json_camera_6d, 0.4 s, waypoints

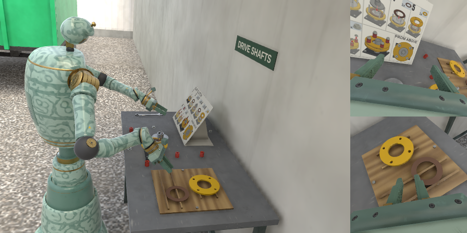R -25 247 1371, 62 76 21, -15 38 -91, 27. L -65 -31 1808, 86 51 8, -3 19 -98, 110. Base. Camera 890, 10 -91 -40
{"right": {"position": [-0.025, 0.247, 1.371], "rotation": [0.770, -0.532, -0.351, -0.152, 0.381, -0.912], "gripper": 0.027}, "left": {"position": [-0.065, -0.031, 1.808], "rotation": [0.516, -0.837, -0.180, -0.026, 0.195, -0.981], "gripper": 0.110}, "base": [0.000, 0.000, 0.000]}

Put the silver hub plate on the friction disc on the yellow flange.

{"right": {"position": [-0.025, 0.247, 1.372], "rotation": [0.770, -0.532, -0.351, -0.151, 0.382, -0.912], "gripper": 0.027}, "left": {"position": [-0.121, 0.056, 1.837], "rotation": [0.774, -0.581, -0.252, 0.015, 0.415, -0.910], "gripper": 0.110}, "base": [0.000, 0.000, 0.000]}
